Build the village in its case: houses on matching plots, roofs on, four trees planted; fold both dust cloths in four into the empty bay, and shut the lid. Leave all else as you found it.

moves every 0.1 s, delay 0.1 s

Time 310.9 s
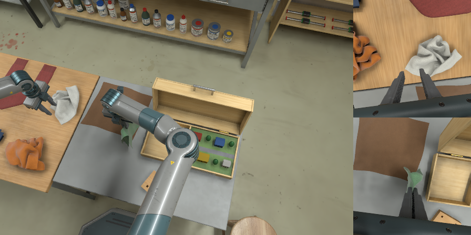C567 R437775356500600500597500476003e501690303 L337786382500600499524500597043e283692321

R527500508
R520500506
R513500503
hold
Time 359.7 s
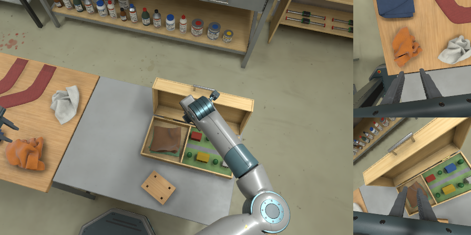C567 R510738354491593536556534424027e555676254 L324747333500600500524500597044e252674289

R514486521511522506500
R514485521511522507500
R514485521511522507500
R514486520510521507500
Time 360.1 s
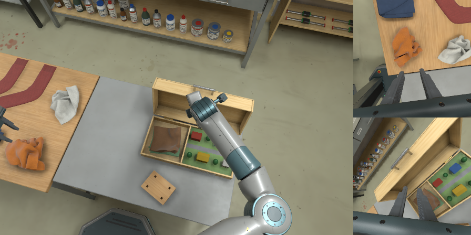C567 R514734361494588547534546418027e556676253 L324747333500600500524500597044e252674289

R514486520510521506500
R514488521510521506500
R514490522511522506500
R514495523511521505500
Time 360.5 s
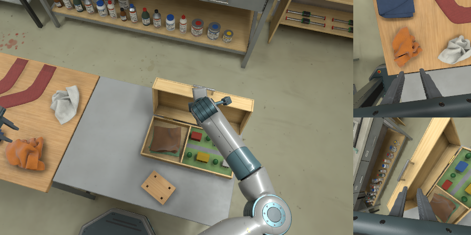C567 R519730369501581558509558419027e556678253 L324747333500600500524500597044e252674289

R514500524511520504500
R513507525510517502500
R511513524509515501500
R509515522508512500500
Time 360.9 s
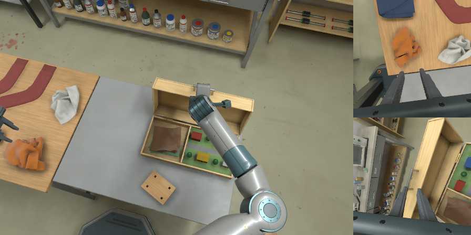C567 R523730376510575565490566426027e554682257 L324747333500600500524500597044e252674289

R507514517506509499500
R504509510
hold
hold
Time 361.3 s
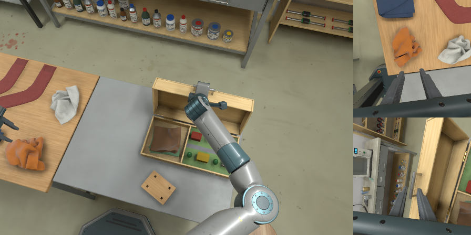C567 R525734382517571568483570431027e552685259 L324747333500600500524500597044e252674289

hold
R500499499
hold
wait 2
R501502502
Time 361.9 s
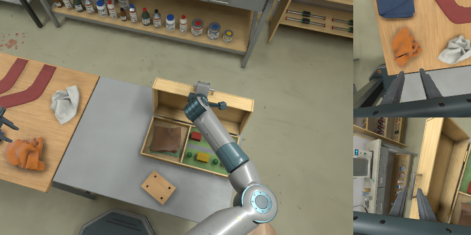C567 R525735382517571568483571431027e552685260 L324747333500600500524500597044e252674289

R502506505
R504511510
R504514514501501500497e492504512
R505517516e490505515
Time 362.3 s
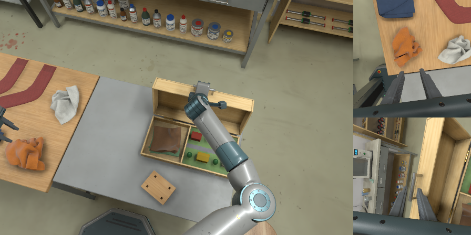C567 R526738385517571568483571431025e550686261 L324747333500600500524500597044e252674289

R505518517e489508515
R505517516
R504515514
R504512511
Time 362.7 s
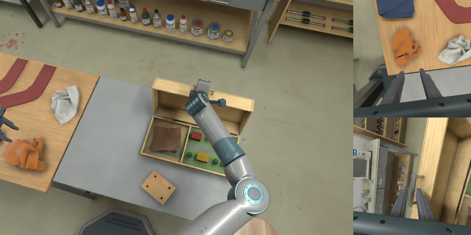C567 R527743390518571569483571432024e548688264 L324747333500600500524500597044e252674289

R503508508
R502505505
hold
hold
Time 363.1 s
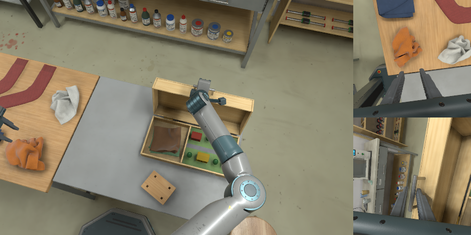C567 R528745393518570569482571432024e546690267 L324747333500600500524500597044e252674289

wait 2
R500499498500500501497
hold
R500499498500500500497
R500499498500500500497
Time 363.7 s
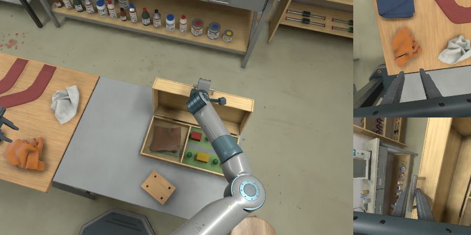C567 R528746393518571569482571432020e546690267 L324747333500600500524500597044e252674289

R500499499500500500497
R500499499500500500497
R501499499500500500497
R501499499500500500497
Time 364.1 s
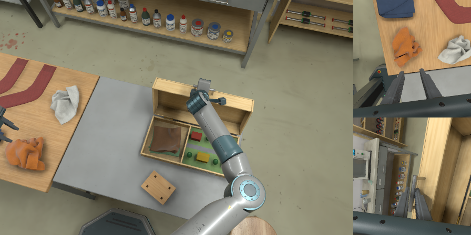C567 R528746393518571569482571432014e546690267 L324747333500600500524500597044e252674289

R501498499500500500497
R501498499500500500497
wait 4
R500496497
R499495493
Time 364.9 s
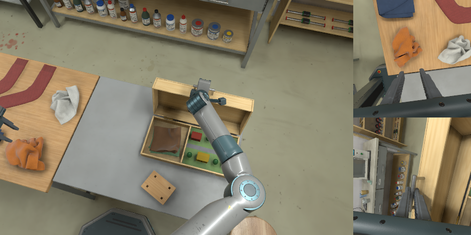C567 R528746393518571568482570431012e546690267 L324747333500600500524500597044e252674289

R497493486500499500500
R495491479
R493490470499499500500
R491489463498499500500
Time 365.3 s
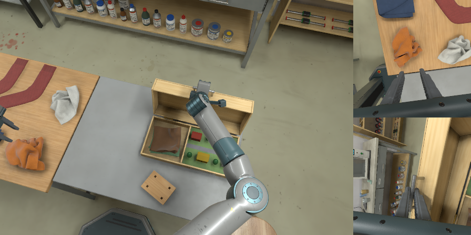C567 R527745389517571568482570431012e548689265 L324747334500600500524500597044e252674289

R489490455496500500500
R488492450496500500500
R487494446496500500500
R487497445496499501500e516494471
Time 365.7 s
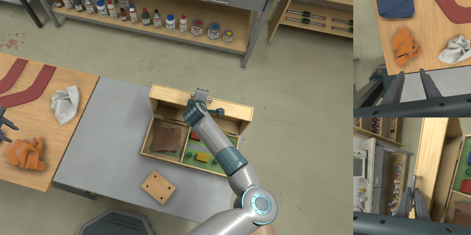C567 R523743376517573566482568429012e552688258 L324747333500600500524500597044e252674289

R487502444496499501497e513495474
R487505444495499501507e513496473
R487510444495500501500e510499476
R487513445495500500500e509501477
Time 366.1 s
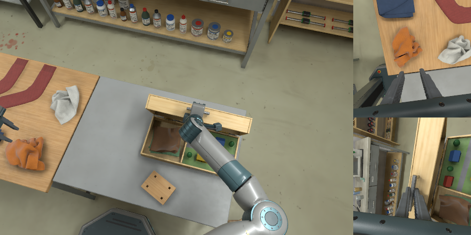C567 R519744358515576563481565426012e558687246 L324747333500600500524500597044e252674289

R488518446495500500500
R488521448495500500500
R489525450495499501500
R489529452495499501500
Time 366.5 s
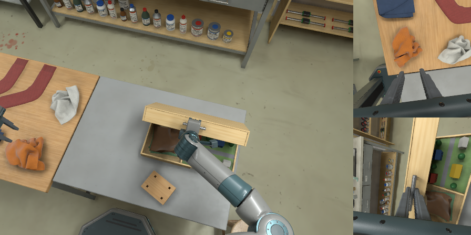C567 R515749342515579560480562424012e561688238 L324747333500600500524500597044e252674289

R490532453495499501500
R490536455495500501500
R491538457495500500500
R492541460494500500500e501513488
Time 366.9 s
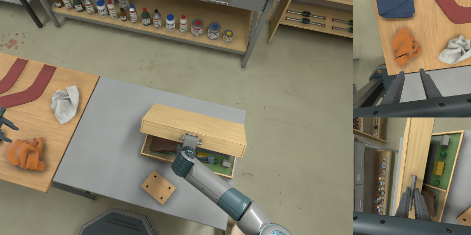C567 R511759329513581557479558421012e562692232 L324747333500600500524500597044e252674289

R493543462494500500500e499514491
R493545465495500501500e499514491
R494545469495500500500e498516494
R495543473496499500500e497515496
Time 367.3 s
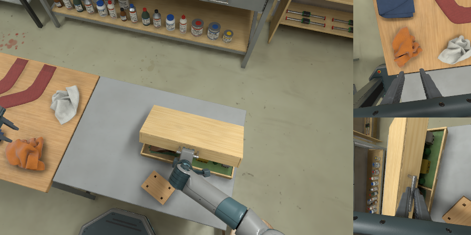C567 R509772318513584552479554419011e562696228 L324747333500600500524500597044e252674289

R496539478496499500500
R497535482
R498530486497500500500
R499526489497500500500
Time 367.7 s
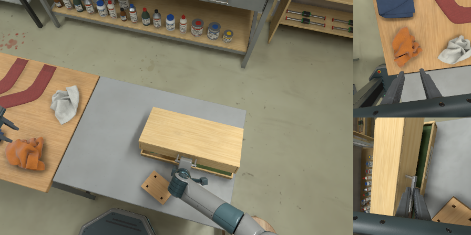C567 R507783313512586550479552417012e562700227 L324747333500600500524500597044e252674289

R500522491
R500518493
R500515494
R501511495498499499500
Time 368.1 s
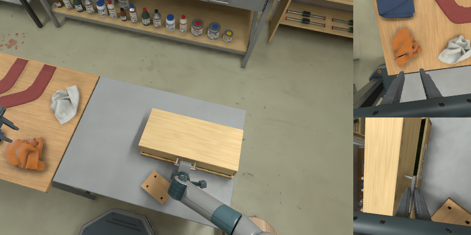C567 R507789311512587549478550416012e561703227 L324747333500600500524500597044e252674289

R501508496
hold
hold
hold
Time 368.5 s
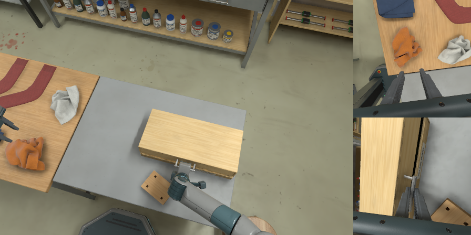C567 R507791310511587548479549416012e561703227 L324747333500600500524500597044e252674289

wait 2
R501502498499500499500
R501504497
R501505497
R501506497
R501507496
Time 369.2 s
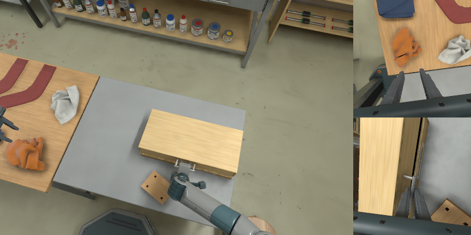C567 R507792310512587547478549415012e561704227 L324747333500600500524500597044e252674289

R501507496499500499500
R501507496
R501507496498500499500
R501506496
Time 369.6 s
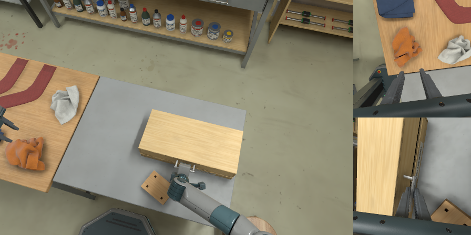C567 R506794309512587547478549415012e560705227 L324747333500600500524500597044e252674289

R501506496
R501505497499499500500
R501504497
R501503497
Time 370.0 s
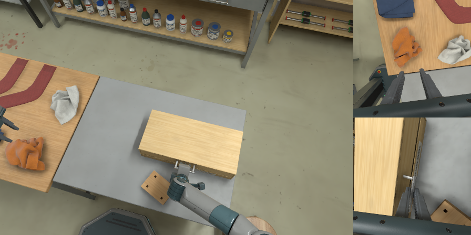C567 R506796309512588546478548415012e560706227 L324747333500600500524500597044e252674289

R501503497
R501503497
R501503497
R501503497499500499500
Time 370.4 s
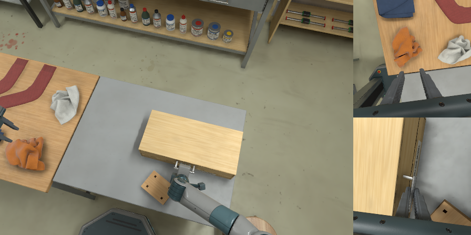C567 R506797309511588546478548415012e560706227 L324747333500600500524500597044e252674289

R501503497
hold
R501502497
R501502497
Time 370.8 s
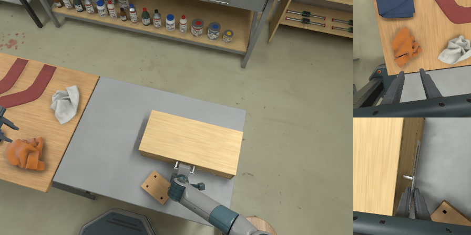C567 R506798309512588546478547415012e560707227 L324747333500600500524500597044e252674289

R501502497
R501503497
hold
hold
R500498499500500500500
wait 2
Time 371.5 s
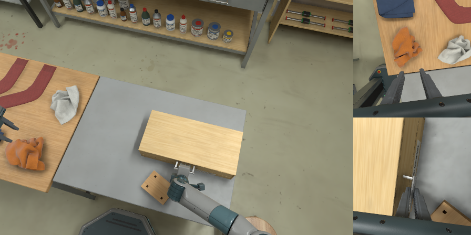C567 R506798308512588546478548415012e560707227 L324747333500600500524500597044e252674289

hold
R500497498
hold
R500498498
hold
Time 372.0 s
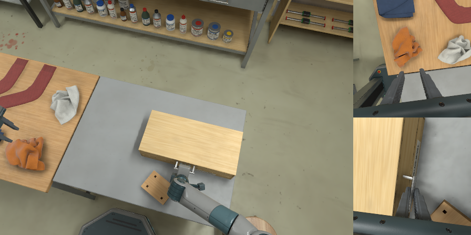C567 R506797309512588546478547415012e560707227 L324747333500600500524500597044e252674289

R500499498500500500512
R500500499
hold
hold
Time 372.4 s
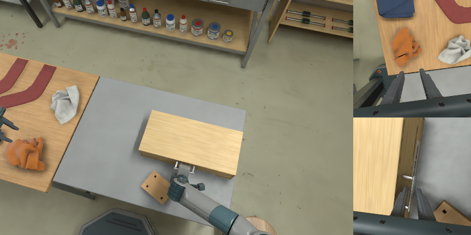C567 R506797308512588546478547415024e560707227 L324747333500600500524500597044e252674289

hold
R500498497
R500496494499499500500
R499490490
R498482487499499499504
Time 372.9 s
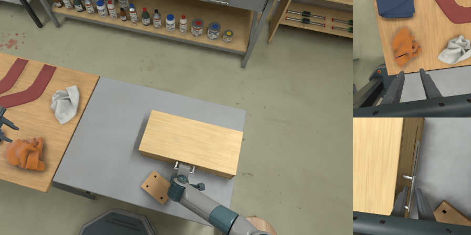C567 R506797308512588546478547415024e560706227 L324747333500600500524500597044e252674289

R496474484499499500500
R496468481497500501512
R497465478493500502500
R498464476488500503510
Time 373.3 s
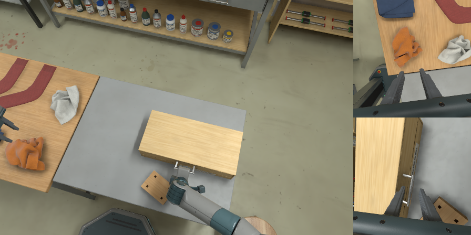C567 R506791304512589545479546414040e561703224 L324747333500600500524500597044e252674289

R499465476485500504500
R500467476483500504507
R500470478484500504500
R500473479485500504503
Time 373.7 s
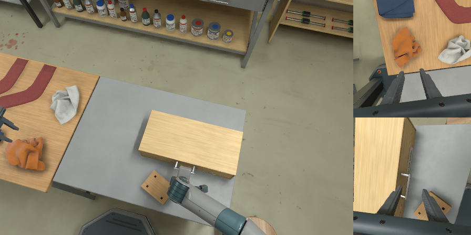C567 R505779296508595530477531408057e564694223 L324747333500600500524500597044e252674289

R500477483488500503500
R500482486490500502500
R499488490
R499493494496500501500
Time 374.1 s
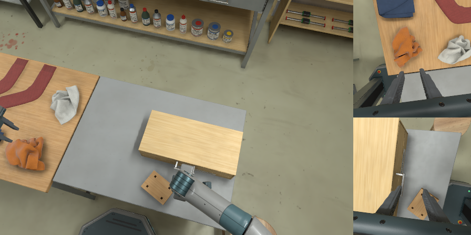C567 R505772291505598518476519405060e564691223 L324747333500600500524500597044e252674289

hold
hold
hold
hold
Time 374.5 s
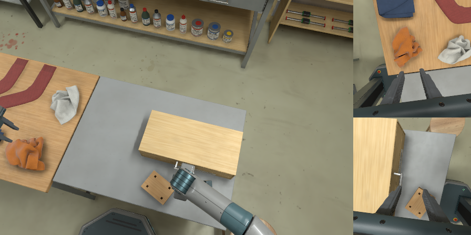C567 R505771290505599516476516404060e564690224 L324747333500600500524500597044e252674289

hold
hold
hold
hold
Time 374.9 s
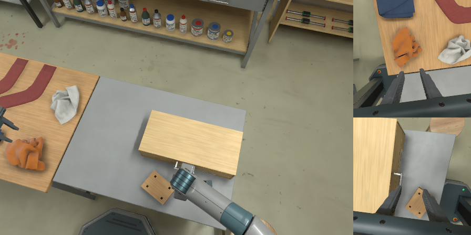C567 R505771290505599516476516404060e564690224 L324747333500600500524500597044e252674289

hold
hold
hold
hold
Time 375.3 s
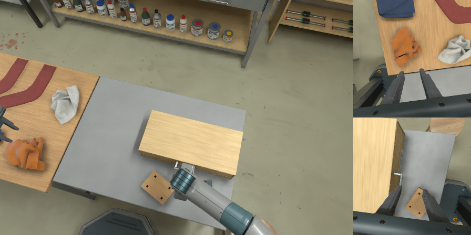C567 R505771290505599516476516404060e564690224 L324747333500600500524500597044e252674289

done
